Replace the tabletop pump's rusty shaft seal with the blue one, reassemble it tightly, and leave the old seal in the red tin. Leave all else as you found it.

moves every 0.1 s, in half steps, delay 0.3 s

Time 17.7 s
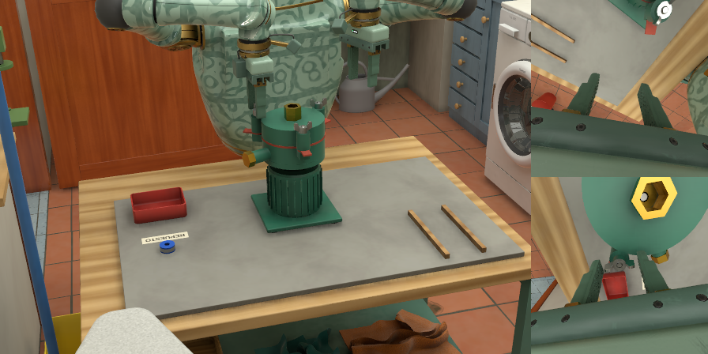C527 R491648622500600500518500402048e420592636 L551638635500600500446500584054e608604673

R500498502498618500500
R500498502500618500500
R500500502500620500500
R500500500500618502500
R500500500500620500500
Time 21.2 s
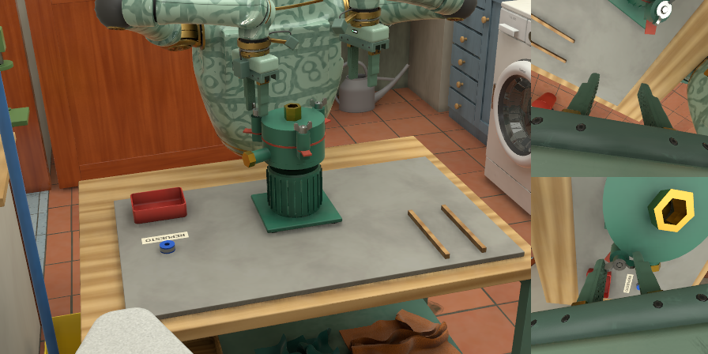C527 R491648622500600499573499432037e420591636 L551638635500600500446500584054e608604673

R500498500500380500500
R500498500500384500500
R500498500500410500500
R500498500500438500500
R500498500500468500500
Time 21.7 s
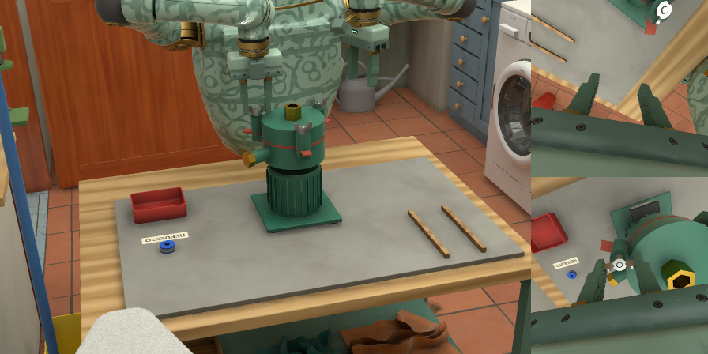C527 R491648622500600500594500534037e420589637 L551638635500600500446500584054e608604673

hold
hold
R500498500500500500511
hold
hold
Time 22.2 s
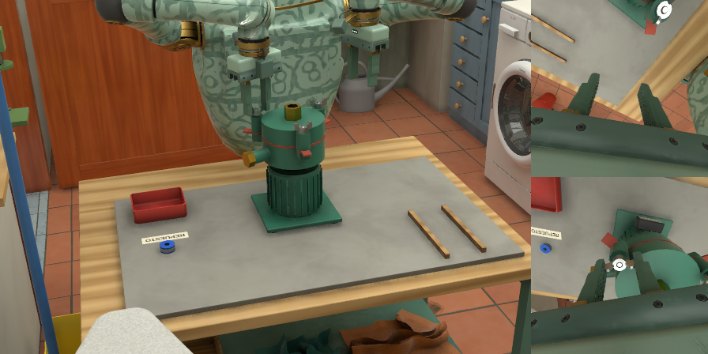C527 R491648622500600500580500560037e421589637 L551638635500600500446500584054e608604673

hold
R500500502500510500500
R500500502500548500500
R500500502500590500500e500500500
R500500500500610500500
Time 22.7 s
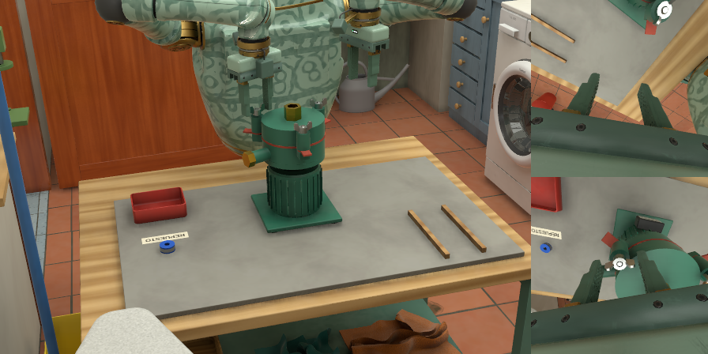C527 R491648622500600500582500558048e421589637 L551638635500600500446500584054e608604673

R500498500500616500500
R500498502500616500500
R500500502500614500500
R500500500500614500500
R500498500500614500500
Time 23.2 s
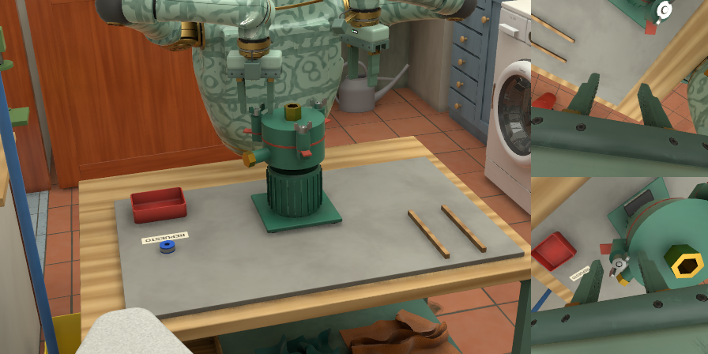C527 R491648622500600500594500465048e421590637 L551638635500600500446500584054e608604673

R500498502500616502500
R500500502498616502500
R500500502498614500500
R500498502500614500500
R500498502500616500500
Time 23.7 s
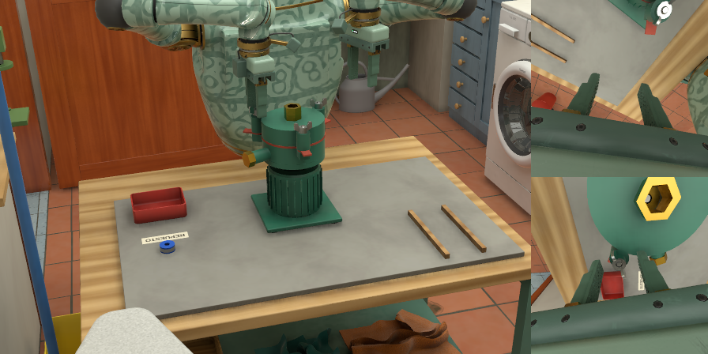C527 R491648622500600499515500401048e421592636 L551638635500600500446500584054e608604673

R500500500500614500500
R500500500500614500500
R500500502500614500500
R500498502500616502500
R500498502500614502500
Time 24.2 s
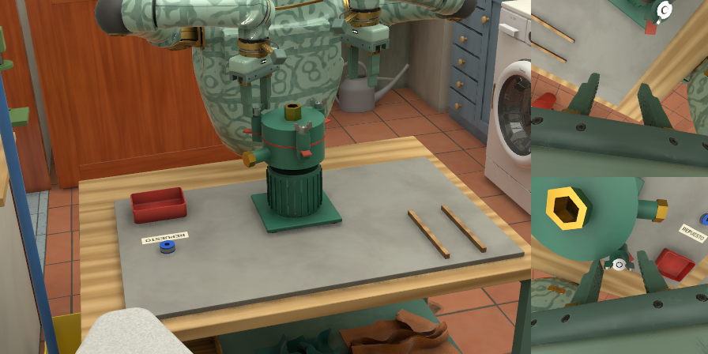C527 R491648622500600500421500439048e420595635 L551638635500600500446500584054e608604673

R500500502500614500500
R500500500500610500500
R500500500500576500500
R500498502500542502460
R500498502500516502460
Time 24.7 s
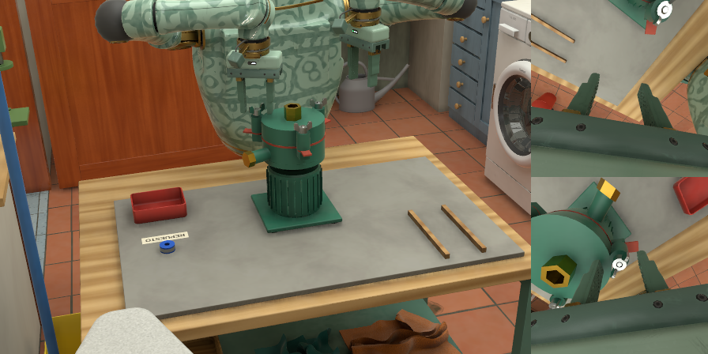C527 R491648622500600500405500530048e420598634 L551638635500600500446500584054e608604673

R502500502500504500460
R500500502500500500484
R500500502500490500500
R500500502500450500500
R500500502500406500500
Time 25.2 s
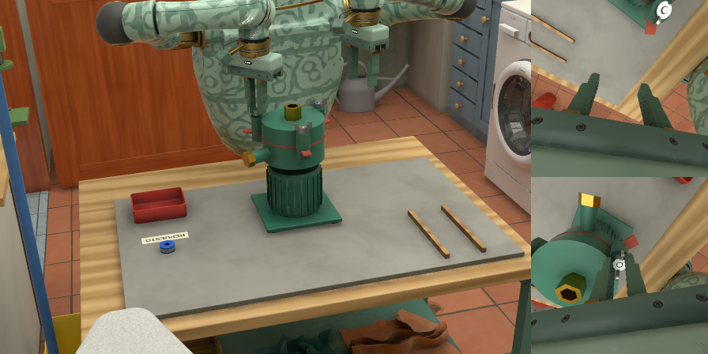C527 R491648622500600500417500556016e420599633 L551638635500600500446500584054e608604673

R500500502500384500500
R500500502500380498500
R500500502500382498500
R500500502500380500500
R500500502500380500500
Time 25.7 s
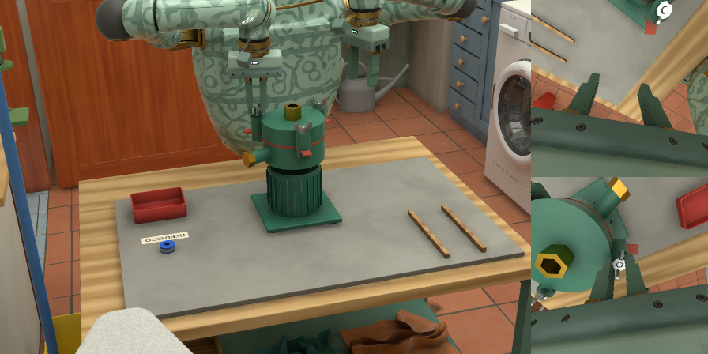C527 R491648622500600500402500479016e420596634 L551638635500600500446500584054e608604673

R500500502502382500500
R500500502502380500500
R500500500500380500500
R500500500500382500500
R500500500500380500500
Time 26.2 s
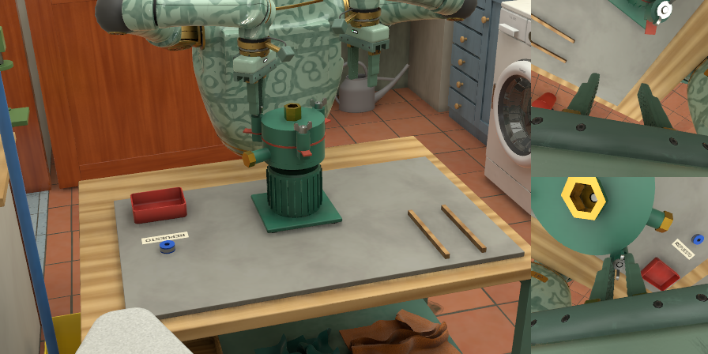C527 R491648622500600499465499406016e420593635 L551638635500600500446500584054e608604673

R498500500502380500500
R498498500502384500500
R500494500500412500500
R500490500500442500500
R500492500500472500500
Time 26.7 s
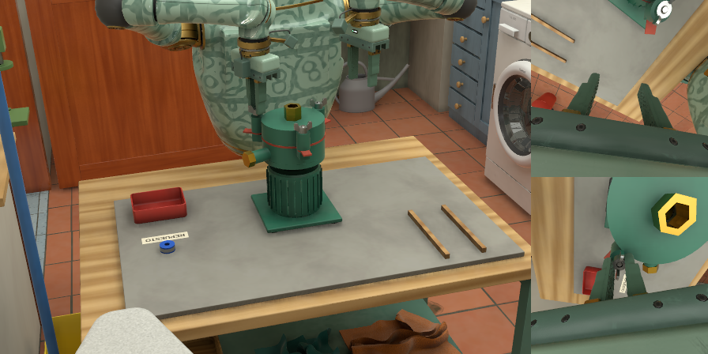C527 R491648622500600500576500435016e421590636 L551638635500600500446500584054e608604673

hold
hold
R495462503
R486432509 L494498501
R453460527 L464488494
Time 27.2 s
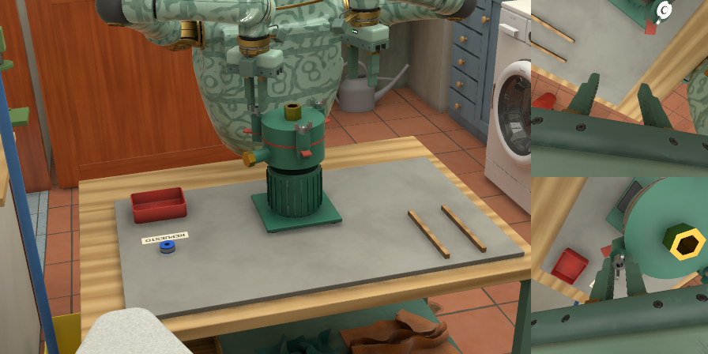C527 R491647622500600500590500457016e421589637 L551638635500600500446500584054e608604673

R419510542 L429480487
R409552544e410532529 L404480481
R415574541e416542529 L398486480
R430586538e427550525 L419502485
R441594534e442554520 L447516490498500500500
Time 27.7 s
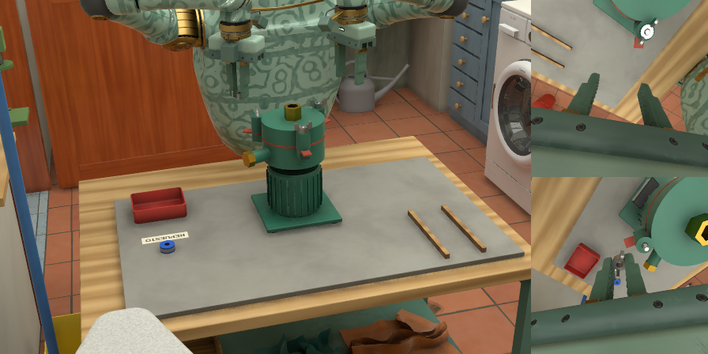C527 R477644629500600499590499457016e406589644 L538634632500600500446500584054e597600667

R451600528 L475522494
R458604522 L492520498
R468608517 L500512502
R474612515
R481614510
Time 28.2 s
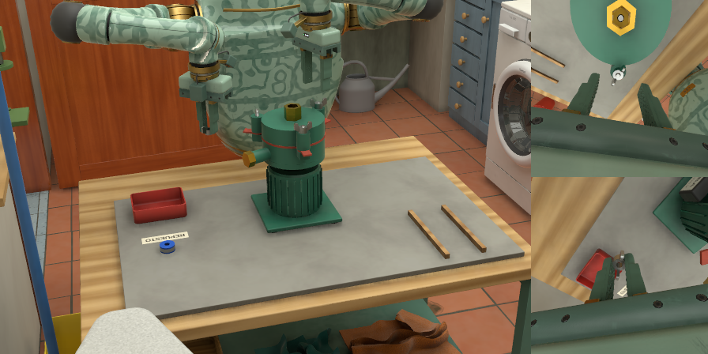C527 R461670637500600499590500457016e391604649 L525638629500600500446500584054e586601661

R489608506
R493594503
R498570502
R500546502
R500526500
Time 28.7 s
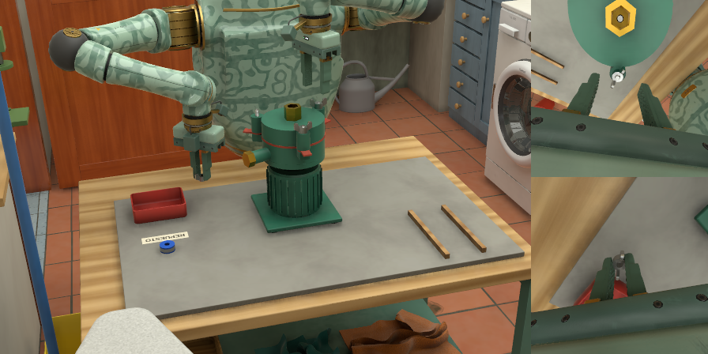C527 R457700639499600500590500457016e390618647 L525638629500600500446500584054e587602661

R500512500
L500500500
hold
hold
R500504500500500498538 L504514501500540500500
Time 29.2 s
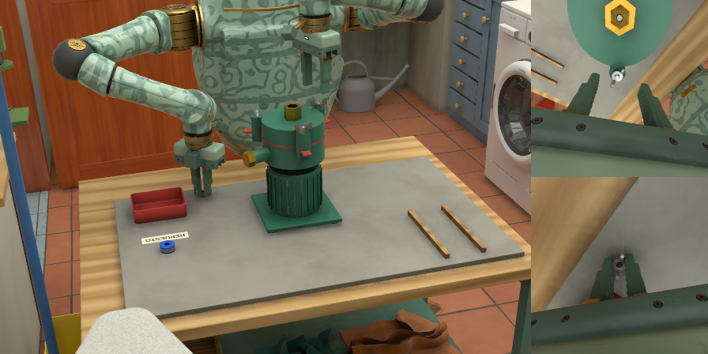C527 R456706639499600499590500457016e391621646 L525638630500600500446500584054e587602661

R500500500 L508526502500578500500
L506532499500592502500
L504530501500586502500
L501528504500554500500
L500526502500520498460
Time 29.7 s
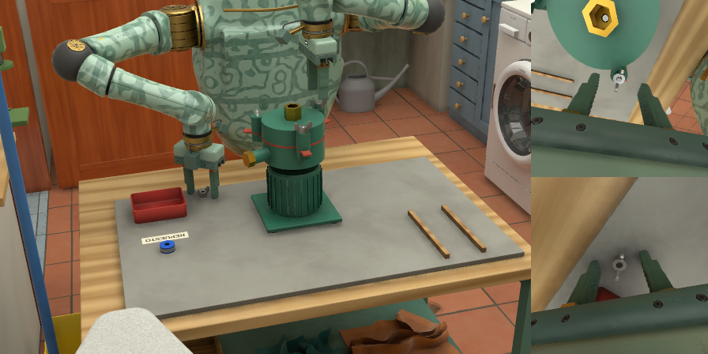C527 R456706639500600499590500457054e390622646 L526643629500600500488500599054e587611660

L500516502500502500460
L500504500500498500460
L500500500500500500484
R500492502500502500500e502488498 L500500500500492500500
R500462500500512500500e495476505 L500500500500450500500
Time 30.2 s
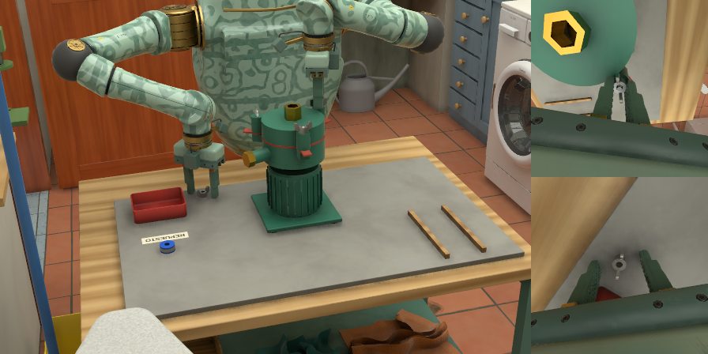C527 R456706639500600499590499457054e390622646 L526648629500600500513500599016e587618659

R500428500500528500500 L502500500500404498500
R500418500502562502500 L502500500500384498500
R502420498502594502500 L502500500500378498500
R503424495500608500500 L502500500500380498500
R504422493500614500500 L502500500500378498500
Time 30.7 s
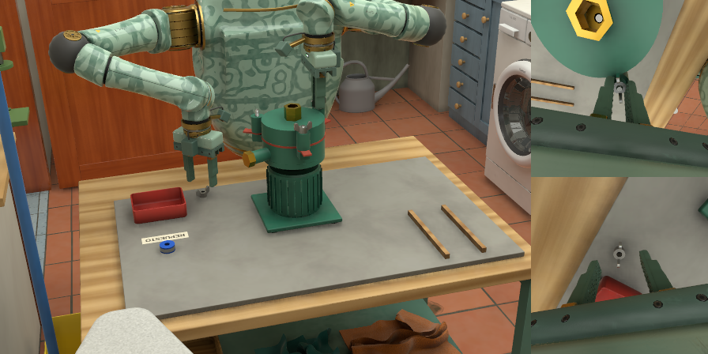C527 R456693639500600499577500436054e388616649 L526648629500600500456500590016e589611660

R506424489502614500500 L502500500500378498500
R507424485500612500500 L502500500500378498500
R510426482500612502500e507470495 L502500500502380498500
R511426478500614502500 L502500500502378498500
R514428472502612500500 L502500500501380496500
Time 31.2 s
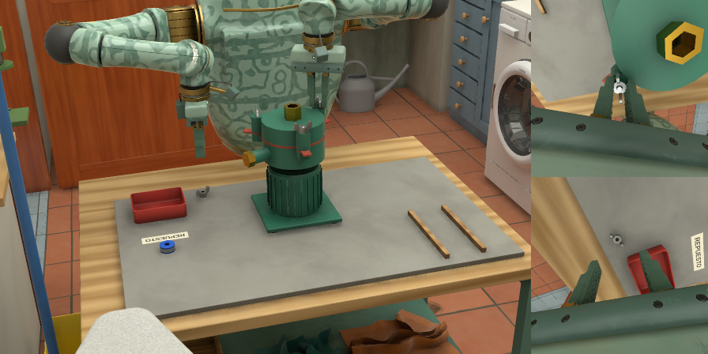C527 R458673636500600499485499401054e387612651 L526648630499600499400499501016e590598664

R517432467500612500500 L502500500501380496500
R519436461500612502500 L502500500500380498500
R522438458500612500500 L502500500500380498500
R525444452500612500500 L502500500500380498500
R528450449500612502500 L502500498500380498500
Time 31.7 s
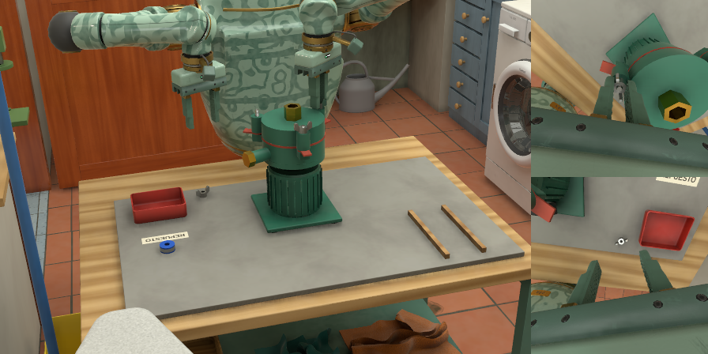C527 R462654628500600500407500464054e392605647 L526648630500600500456500410016e586585668

R531458443500612502500 L502500498500380498500e483474513
R532464439498612500500 L502500498500380498500e495494503
R532472435498612500500 L502500498500380498500e498502498
R533478433500610500500 L502500498500382498500e500500500
R533484432500612500500 L502500498500380500500e500500500
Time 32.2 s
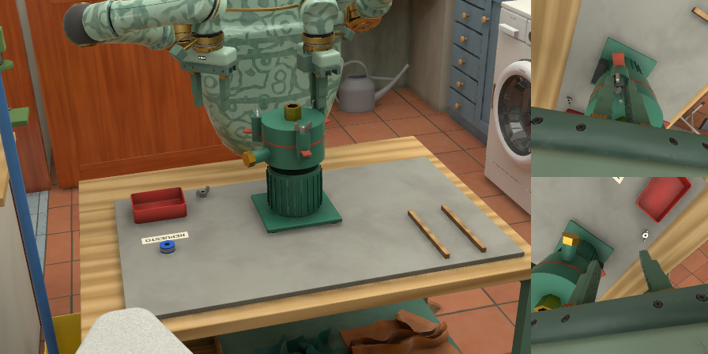C527 R469641614500600500423500564054e404601640 L526648630500600500562500422016e582576672

R535490432498606502500 L502500498500380500500e502500500
R533498433498582502500 L502500498500382498500e500500500
R530502439498556500500 L502500498500382498500e500500500
R522504454498528500500 L502500498500394498500e502504498
R515504470 L502500498500412498500
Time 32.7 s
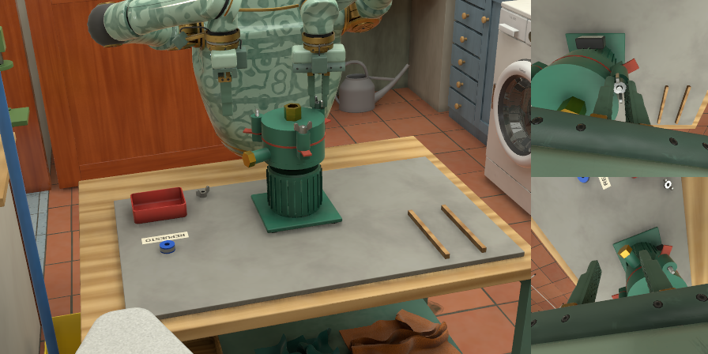C527 R478637596500600500508500600054e419600633 L526648630499600500598500521016e582576672

L502500498498446498500
L502500498498480498500
R500500500
hold
hold
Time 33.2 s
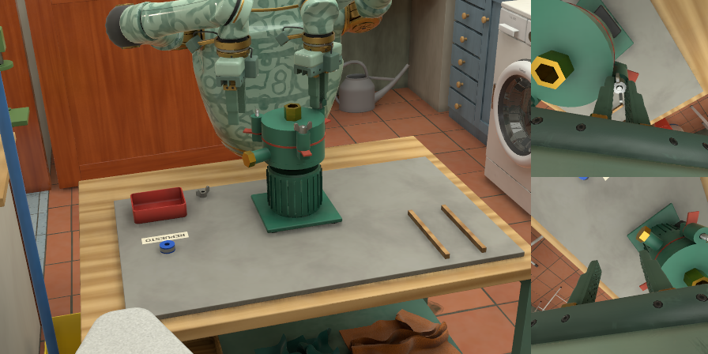C527 R481638589500600500520500598054e426600632 L526648630500600500565500576016e581575673

hold
L502500498500502500532
hold
hold
hold
L500498502500526500500
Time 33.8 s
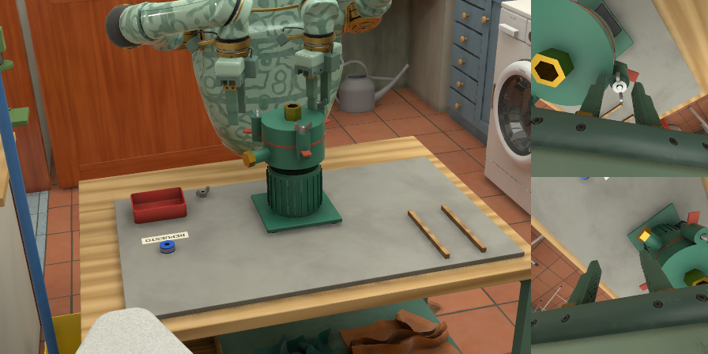C527 R482638589500600500520501598054e426600631 L526648629500600500565500576048e581575673

L500498502500570500500
L500500502500602500500
L500500502500612502500
L500500502500612502500
L500500502500614500500
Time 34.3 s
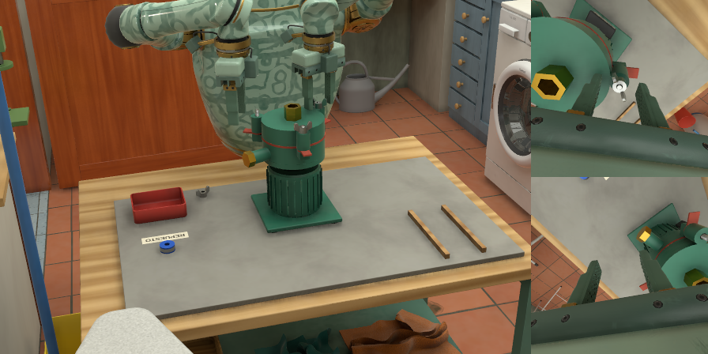C527 R482638589500600499520501598054e426600632 L526648629500600500587500549048e582577671

L500500502500612500500
L500500502500612500500
L500500502500614502500
L500498502500612502500
L500498500500614500500
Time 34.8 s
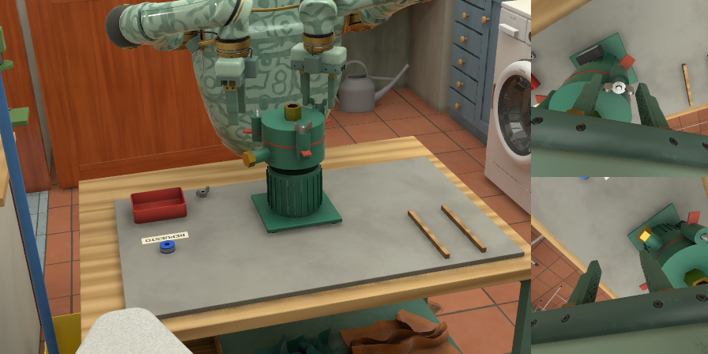C527 R482638589500600499520501598054e426600632 L526648629500600500586500448048e588590666

L500500500500614500500
L498500502500612500500e495552485
L500500502500612502500
L500500502500612502500
L500500502498612500500
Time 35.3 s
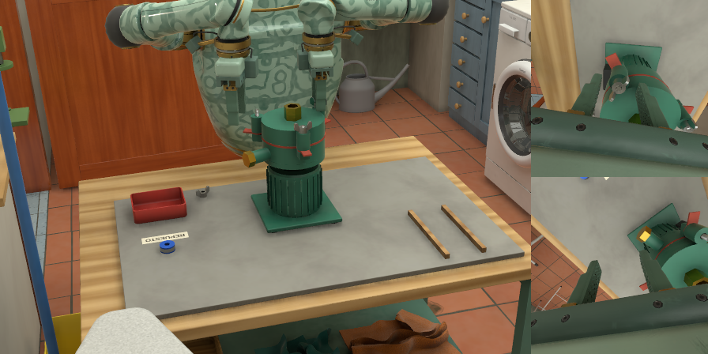C527 R482638589500600499520501598054e426600632 L526648629500600500486501401048e589606661

L500500502498612500500
L500500502500612500500e497516497
L500500502500612500500e500498500
L500498502500612502500e500498500
L500498502500592502500e500500500
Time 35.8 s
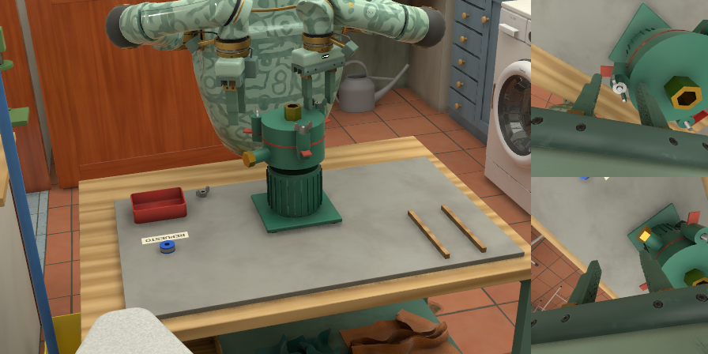C527 R482638589500600500520501598054e426600632 L526648629500600500407500463048e588615659

L500498500500558500500
L500500500500528500460e500498500
L500500502500510500460
L502498500500502500463
hold
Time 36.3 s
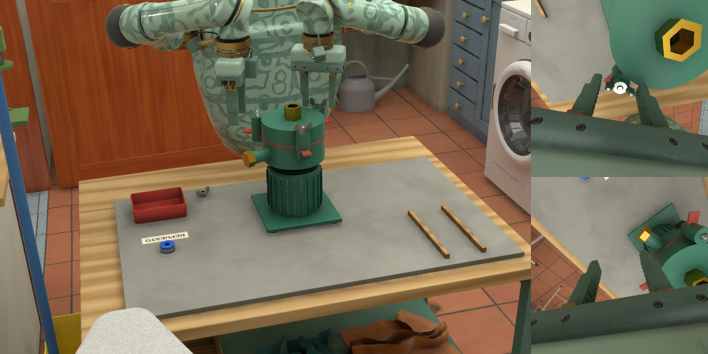C527 R482638589500600500520501598054e426600632 L526648629500600500404500529045e588615659

L502498500500472500500
L502498500500426500500
L502498500500394498500
L502500500500382498500
L502500500500380498500e502454511
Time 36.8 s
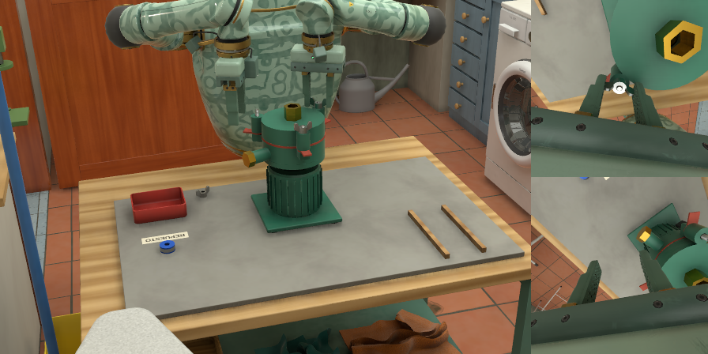C527 R482638589500600499520501598054e426600632 L526648629500600500400500508037e588612660

L502500500500380498500
L502500500501380496500
L502500500501380496500
L502500500502380498500
L502500500502382498500
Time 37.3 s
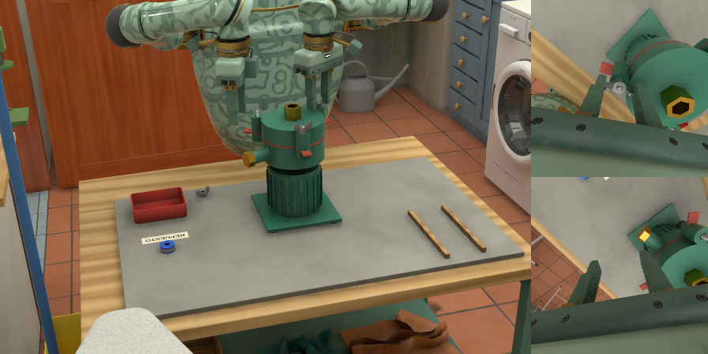C527 R482638589500600499520501598054e426600632 L526648630499600500447499415037e590599663

L502500500502382498500
L502500500502382498500
L502500500502382498500
L502500498502382498500
L502500498502382498500
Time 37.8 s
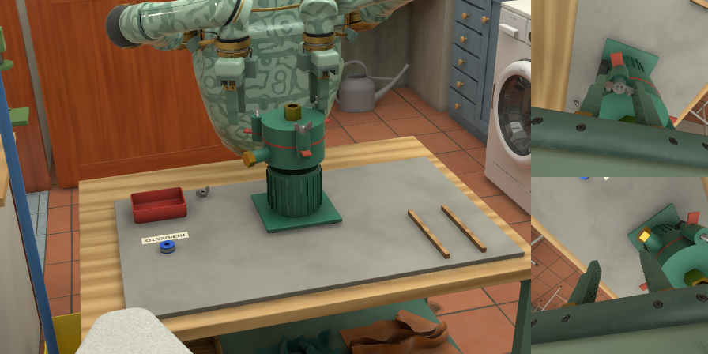C527 R482638589500600499520501598054e426600632 L526648630499600499552500415037e587585668

L502500498500380498500e478466516
L502500498500382498500e488484508
L502500498500382498500e495494503
L502500498500382498500e498500500
L502500498500382498500e496496501
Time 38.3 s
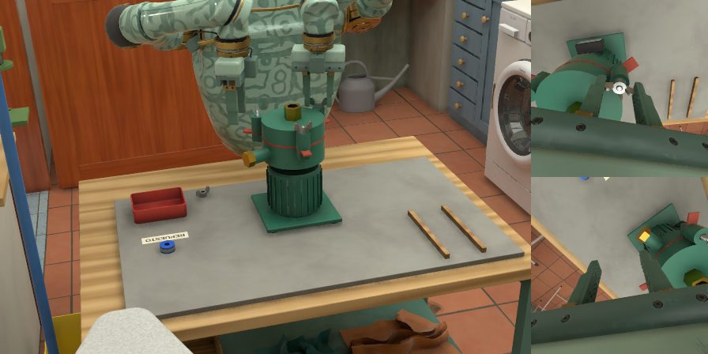C527 R481638589500600499520501598054e426600632 L526648630499600500600501508037e582576672

L502500498500380498500
L504500499500382498500
L504498499501402496500
L504498499501440496500
L504498499500472498500
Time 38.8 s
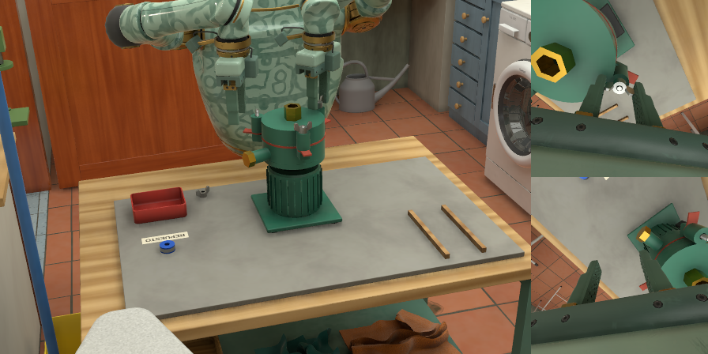C527 R481638589500600499520501598054e426600632 L526648630499600499539501592037e579572675

hold
hold
L504500499500500498511
hold
hold
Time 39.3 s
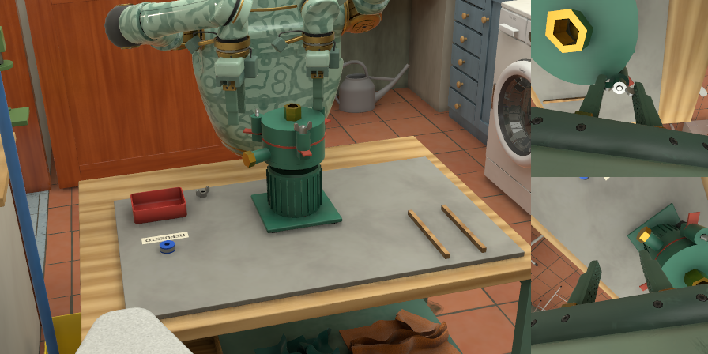C527 R481638589500600499520501598054e426600632 L526648630500600499511501599037e575568677

hold
L498498502500508500500
L498498502502550500500
L500498502502594500500
L502500500500616502500
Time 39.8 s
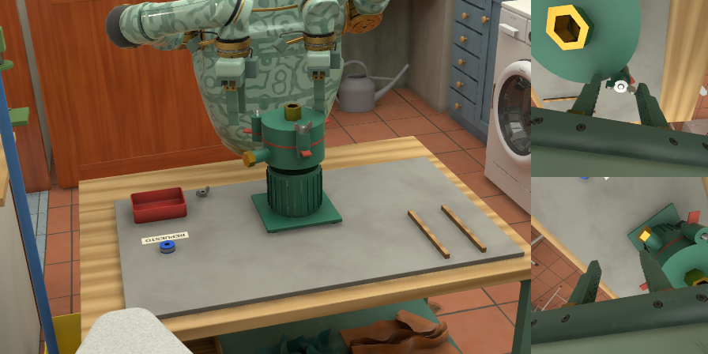C527 R482638589500600500520501598054e426600632 L526648629500600500513500599048e575569676

L500500502500618502500
L500500502500620500500
L500500502500618500500
L500500502500620502500
L500500502500620500500
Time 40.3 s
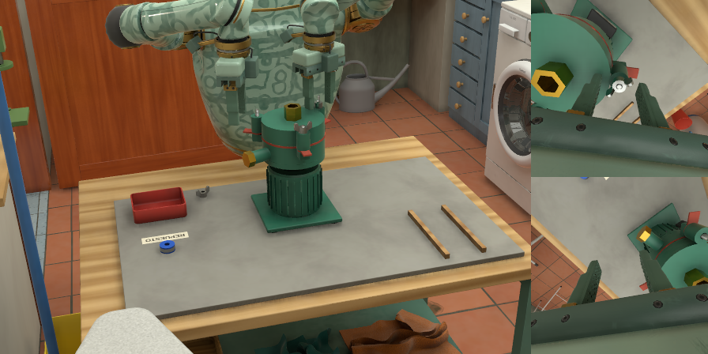C527 R482638589500600499520501598054e426600632 L526648630500600500591500542048e584581670

L500500502500618500500
L498500502500618500500
L500500502500618500500
L500498502500618500500
L500498502500620500500
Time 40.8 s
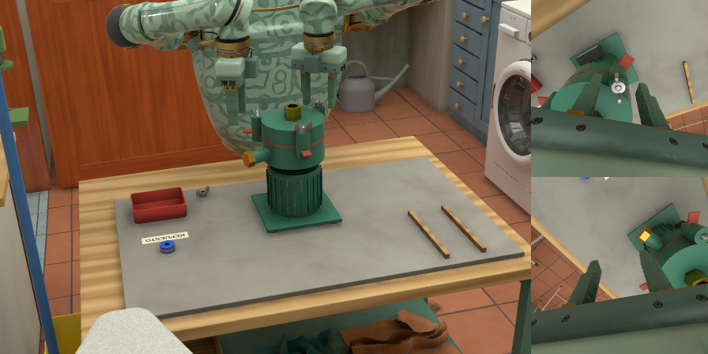C527 R482638589500600499520501598054e426600632 L526648629500600500578500437048e589594665

L500500502500618500500
L498500502500620500500e493556484
L498500502500618502500
L500500500500620502500
L502500502500620500500e495528495
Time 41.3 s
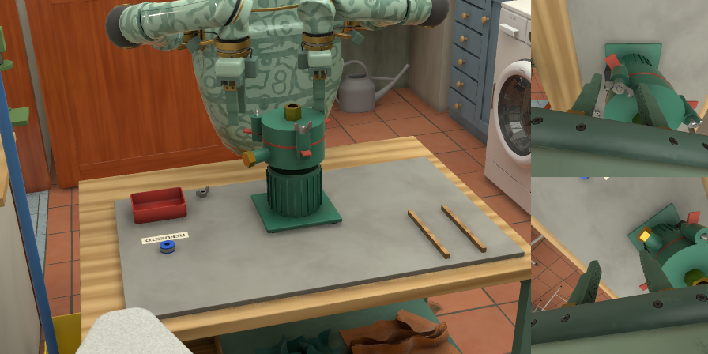C527 R482638589500600499520501598054e426600632 L526648630500600500478500403048e589607661

L500500502500620500500e495514497
L498498502500618500500e495510497
L500498500500618500500e500502500
L500500502500616502500e502498500
L500500502500596502500e502498500
